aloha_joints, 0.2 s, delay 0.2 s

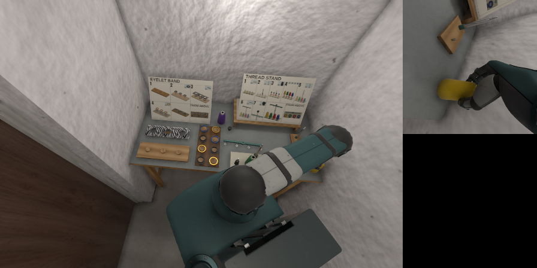R joints 89 90 71 -30 -49, 55 -644 80, -45 -36 -82, 62 -78 0, 38, tips 15 19 124, 21 73 125, 4 72 125. Torso joints 917. Base. Camera 1 143 1073, 46 -23 -86, -44 -90 0
[1.553, 1.569, 1.246, -0.530, -0.863, 0.40, 0.015, 0.019, 0.124, 0.021, 0.073, 0.125, 0.004, 0.072, 0.125, 0.917, 0.000, 0.000, 0.000]

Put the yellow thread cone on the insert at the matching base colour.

[1.522, 1.383, 1.502, -0.595, -0.857, 0.25, 0.017, 0.035, 0.121, 0.020, 0.062, 0.123, 0.004, 0.067, 0.124, 0.917, 0.000, 0.000, 0.001]
